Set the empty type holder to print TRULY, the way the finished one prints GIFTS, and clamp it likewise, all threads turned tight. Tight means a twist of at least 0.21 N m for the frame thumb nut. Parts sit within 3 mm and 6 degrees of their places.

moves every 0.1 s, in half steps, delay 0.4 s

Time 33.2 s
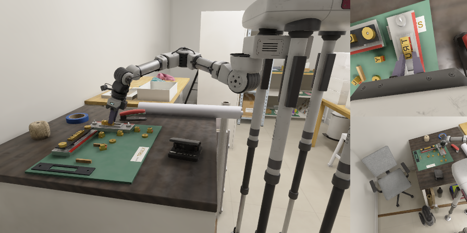C519 R426592481468595505515500599029e512519535

R500478500
R500472500
R499472496500502500503
R501482486500508500500e497480490
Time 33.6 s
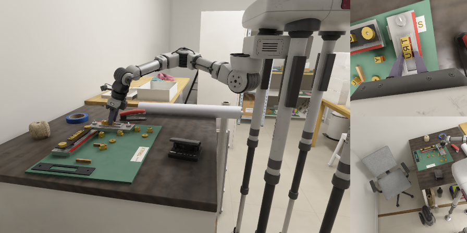C519 R426591481468595505515500599029e512519535

R503492466498518501500
R507498442500530503500
R509500423501542504500
R510500406502552506500
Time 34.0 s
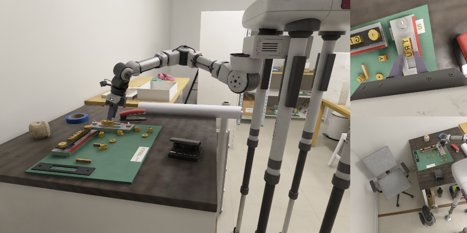C519 R426586480468595506516500599029e513516535

R513500396502556506500
R512500392502558506500
R513502393504558505500
R513504396504558505500
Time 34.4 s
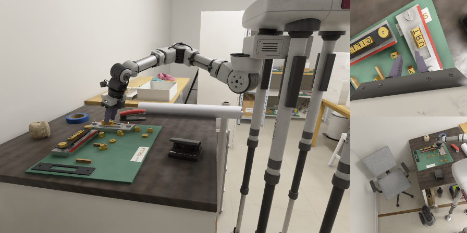C519 R428586464469594516545500589032e503512522

R512512405504552505500
R509518423503542503500
R506522448501530502500
R503522472501516502500
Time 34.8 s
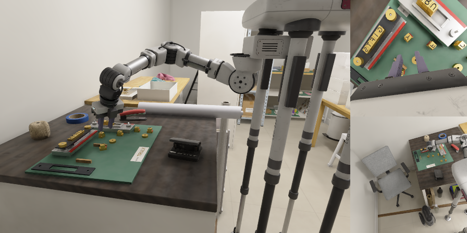C519 R430586442475592531577500563032e491513499

R501516489500506500500
R500508497500502500500
hold
hold
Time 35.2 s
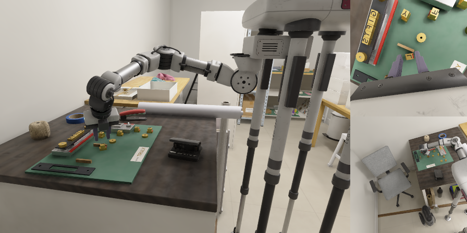C519 R432590430482591538590500544032e487517484

hold
R501504502
R501512502
R500518500
R500522500
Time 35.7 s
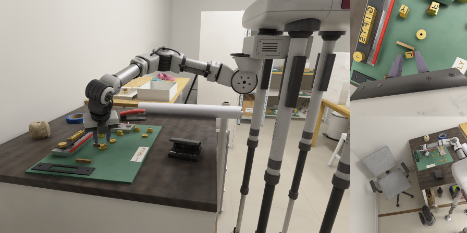C519 R432591429482591538590500543032e486518484

R500520500
R500514500498500501468
R500508500
hold
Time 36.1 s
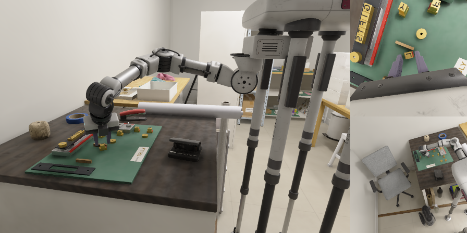C519 R432595430482591538590500543032e486519483

hold
hold
hold
R500498500
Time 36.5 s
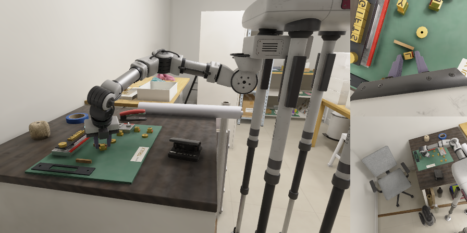C519 R432597430482591537590501543029e486520484

R500490500
R500478500
R500464500
R498454501
R499450511502494499500
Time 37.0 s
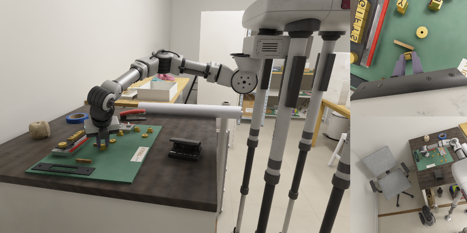C519 R432597430482591537590500543017e486520484

R500456526502486499500
R498470548500474500500
R498484569499462498500
R497494591500450497500
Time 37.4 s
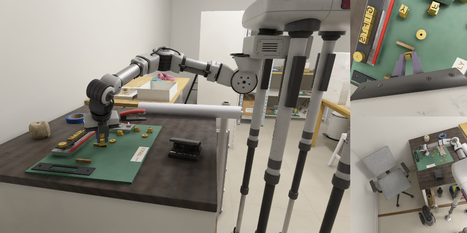C519 R432589430482591537590501543017e487515485

R498498601502444499500
R499500605500442500500
R499500605499442498500
R497500603500444497500
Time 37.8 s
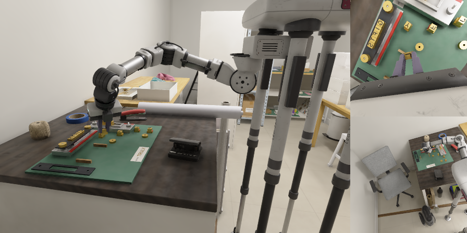C519 R432583441475591532578500562017e493510502

R498502598502446499500
R498500579502454499500
R498500561500466500500
R498502535500480500500
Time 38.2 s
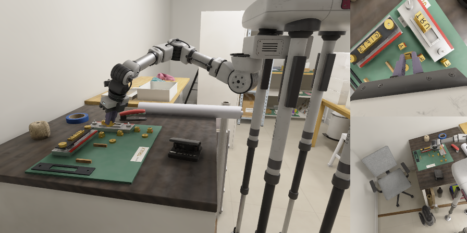C519 R431583463464592518546500589017e507509525

R498502517
R500502503502498499500
R500504500
hold
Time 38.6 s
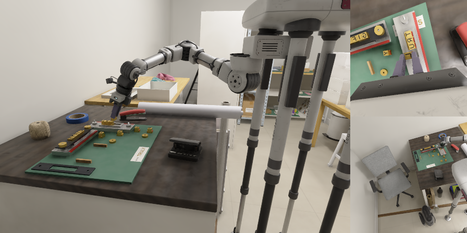C519 R431583479460592507517500598017e517511537

hold
hold
R500502500498498501500
R500506500
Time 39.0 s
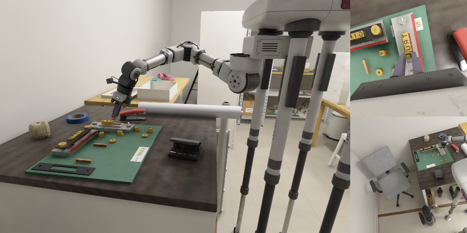C519 R430584480461592507515499599017e517511537

R501508502
R503510500
R500510500
R500510500
R500510500
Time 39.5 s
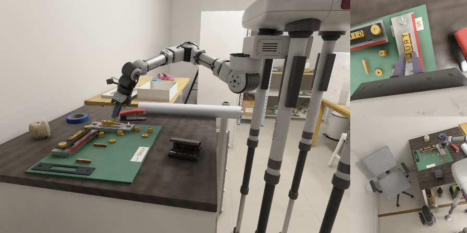C519 R430585480460592506515500599017e518512538

R502510499
R502508499
R500508500
R500510500
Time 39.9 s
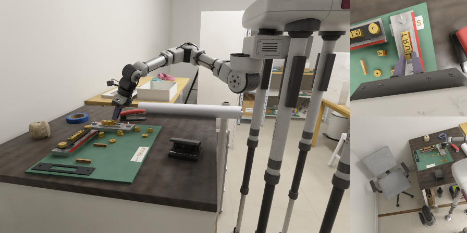C519 R431587480460592506515500599017e517513538

R500510500
R497508500
R496506501
R496506501
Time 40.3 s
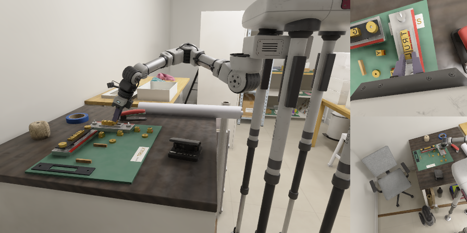C519 R431589480460592506515500599017e517514538

R497506500
R497504500
R498502501
hold
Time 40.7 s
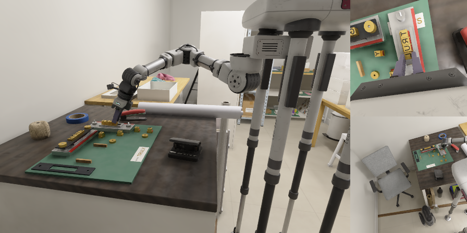C519 R430591480460592506515500599017e516515538

hold
R498500501501500502512
hold
hold
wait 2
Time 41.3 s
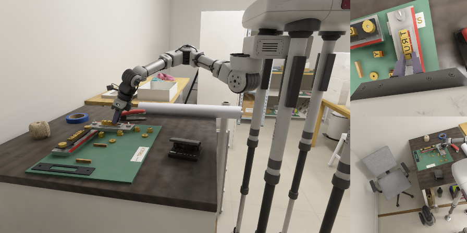C519 R430592480460592506515500599017e516515538

hold
R502496499
R502488499
R500480500
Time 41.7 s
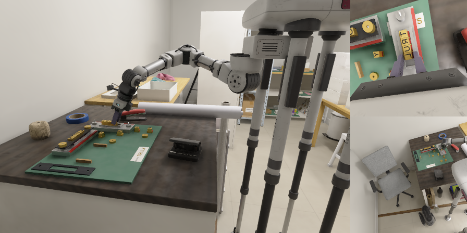C519 R430592480460591506515500599029e516515537

R500476500
R496480493500502500503
R492488481
R487496462498506501500
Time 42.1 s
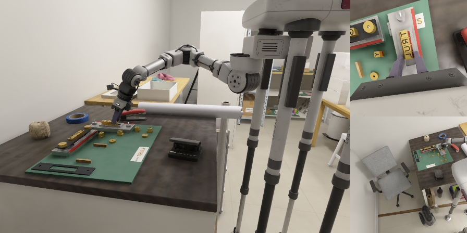C519 R430590480460591506515500599029e516514537

R480500444498510501500
R474502431501510502500
R473504426501510502500
R476508434500510503500
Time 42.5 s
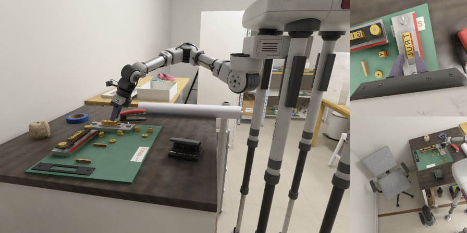C519 R429586477460591507516500599032e514513535

R483516452
R490520472500504500500
R494518489
R499512498
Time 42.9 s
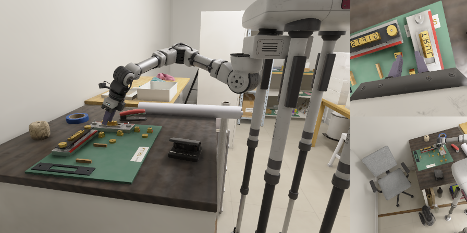C519 R424587463460591510523500597032e503514523

hold
hold
hold
R499506498
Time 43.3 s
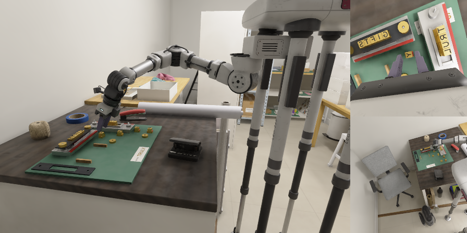C519 R422591458460591511526500597032e500517520

R499512498
R499520498
R500522500
R500520500
R500514500
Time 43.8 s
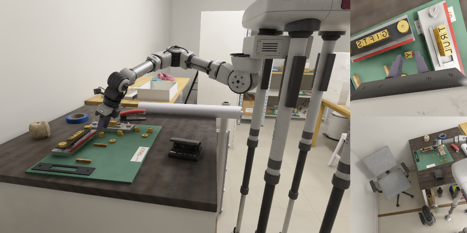C519 R422592458460591511526500597032e500517520

R500508500
hold
hold
R500500500500500500468
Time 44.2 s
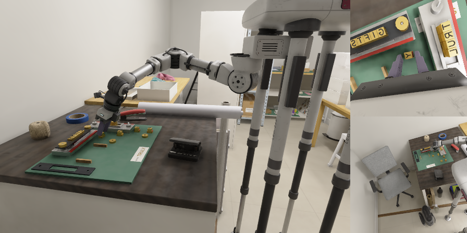C519 R422596458460591511526500597032e500519520

hold
hold
hold
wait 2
R500498500
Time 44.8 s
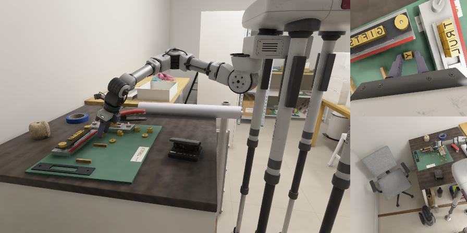C519 R422597458460591511526500597032e499520520

R500490500
R500478500
R503464503
R507454512500498500500
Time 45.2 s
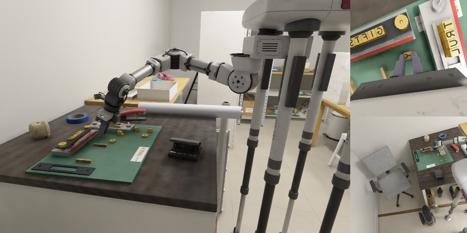C519 R422597458460591511526500597017e499520520

R521452535500494500500
R537456560500490500500
R545470577500488500500
R547486578500488497500
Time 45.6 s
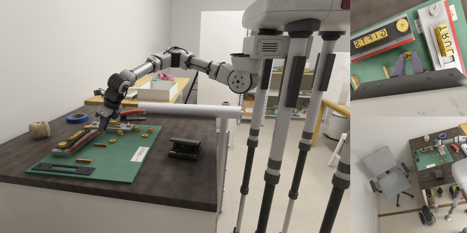C519 R422590459459591511525500597017e501516521

R539496563500492497500
R527498545500494497500
R515502524
hold
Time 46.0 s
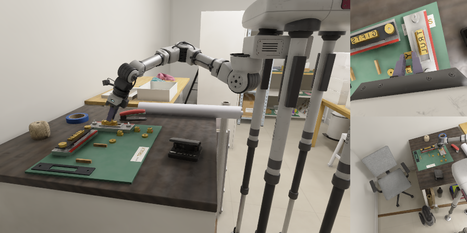C519 R431583473459591507518500598017e514511534

R500504500
R500504500
R500502500
hold
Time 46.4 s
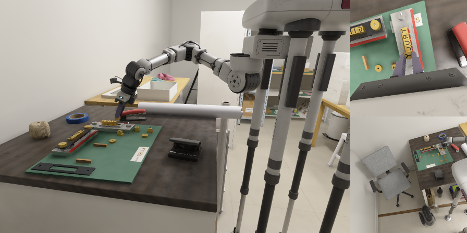C519 R435584479460591506515500599017e520511539

hold
R500502500
R502506499500500503500
R502510499
R500510500
R500508500
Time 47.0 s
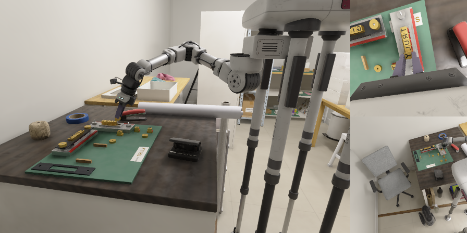C519 R434584479460591506515500599017e519511539

R500508500
R503510500
R501510502
R500510500
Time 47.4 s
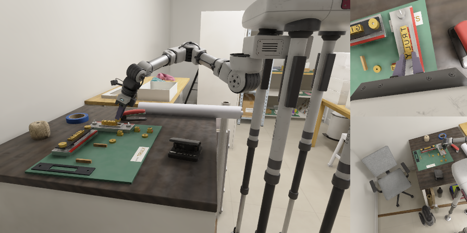C519 R434586479459591506515500599017e519512539

R500508500
R500508500
R500510500
R500510500
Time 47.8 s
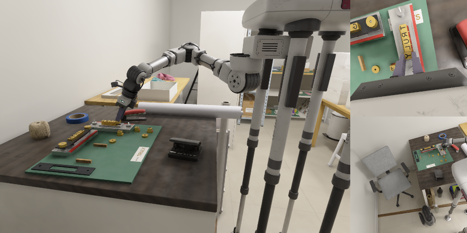C519 R435588479459591506515500599017e519513539

R500510500
R500508500
hold
R500502500
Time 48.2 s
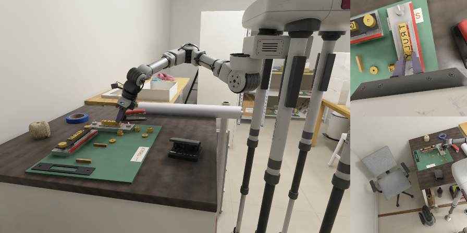C519 R435590479459591506515500599017e519514539

hold
hold
R502500499500500500512
hold
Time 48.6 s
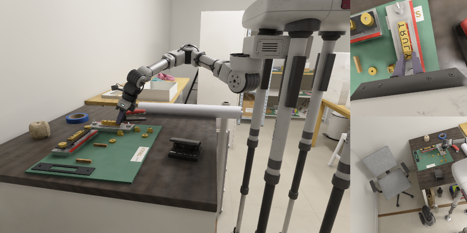C519 R435592479459591506515500599017e518515539

R500500500
hold
hold
hold
R500496500
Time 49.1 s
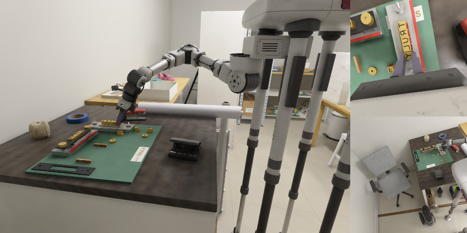C519 R435592479459591506515500599022e518515539

R500488500
R500480497
R498476491
R493480479500500500524
R489488468
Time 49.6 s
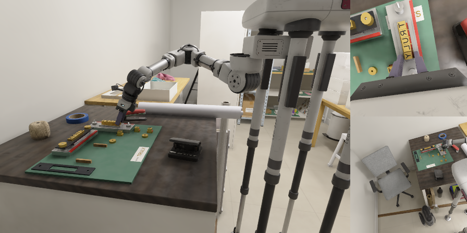C519 R435591479459591506515500599029e519514539

R485496453e468490467
R482500440e458496459
R476500427
R473500414
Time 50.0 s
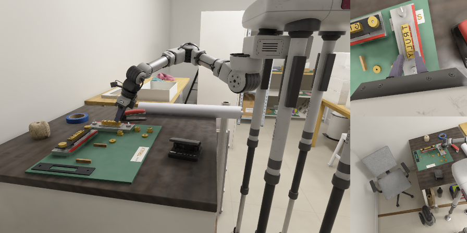C519 R434587476459591506515500599029e517513537

R471500405
R471500402
R469500403
R468498402
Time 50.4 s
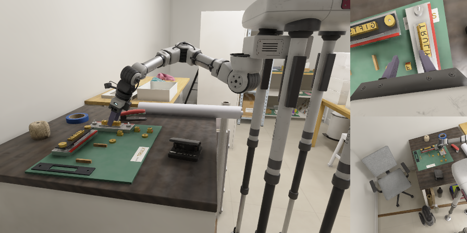C519 R430587463459591506515500599053e506513526

R468498402500500503500
R470500401
R471500402
R471498402
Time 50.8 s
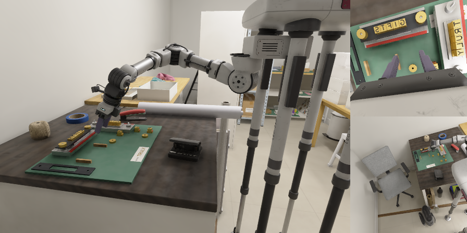C519 R423587442459591507515500599053e495515510

R471498405
R472498409
R475506419
R478514433
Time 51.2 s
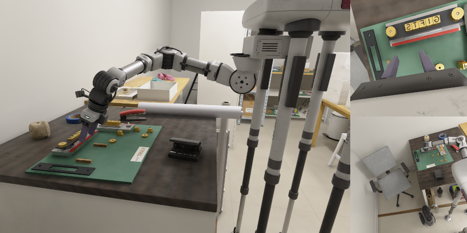C519 R417587422459591507515500599053e488519491

R482524447
R487530462498498501500
R492528475
R495522488
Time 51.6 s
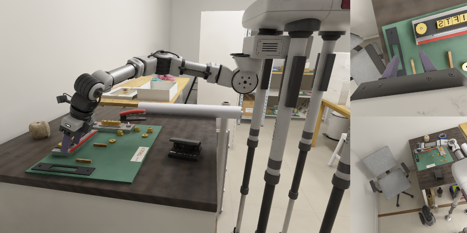C519 R412587405459591507515500599053e485522476

R498514494
hold
hold
hold
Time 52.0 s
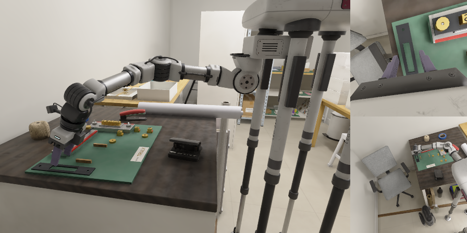C519 R409593396458591506515500599053e484527466

R501506502
R503512503500502500500
R503520503
R501522502
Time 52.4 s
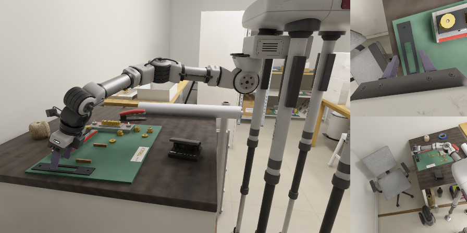C519 R409595396458591506514500599053e484528466

R500520500
R500514500
R500508500
hold
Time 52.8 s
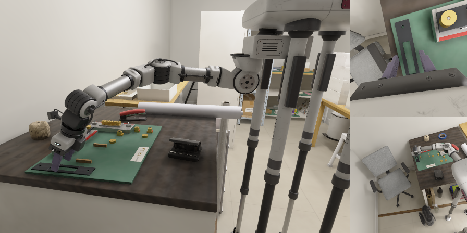C519 R409598396458591506515500599053e484530466

hold
R500500500500500500460
R500500500500500500460
R500500500500500500460
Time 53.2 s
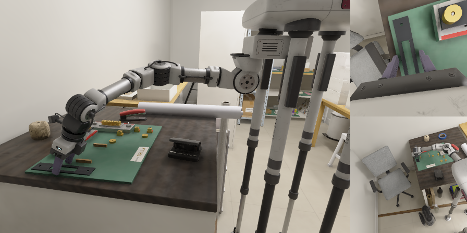C519 R409600396458591506515500599053e484530466

hold
R500500500500500500460
R500500500500500500490
R500496500500500500490
R500486500500500500490
R500470503
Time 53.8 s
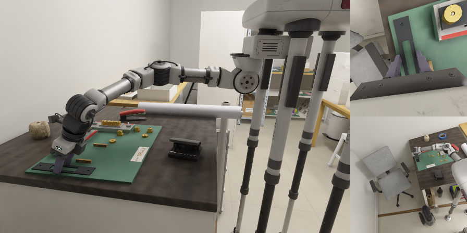C519 R409600396458591506515500599040e484530466

R502456509
R505450522
R507452536
R509460552
R512476568
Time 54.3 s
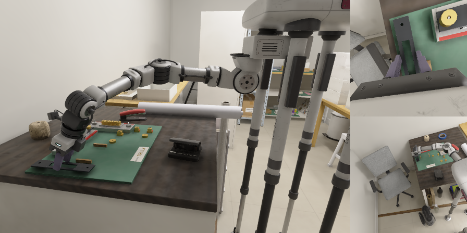C519 R409595397458591506515500599040e484528467

R514490582
R515498594
R519500601
R519500604502500499500
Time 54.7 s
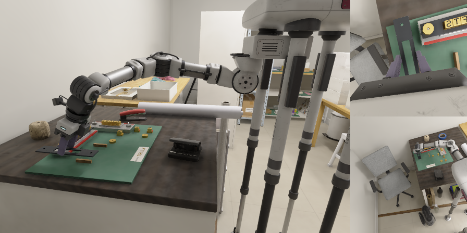C519 R411587407458590506515500599040e485522478

R519500604
R519500604
R519500604
R517500605500500497500
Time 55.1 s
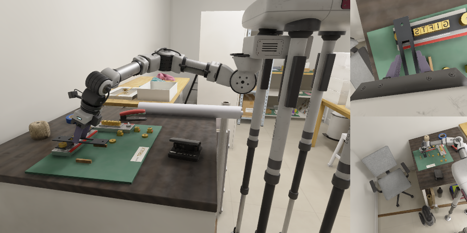C519 R415587428458591506515500599040e489518498

R519500604
R519500604
R519498598e551490564
R516498588e547490554
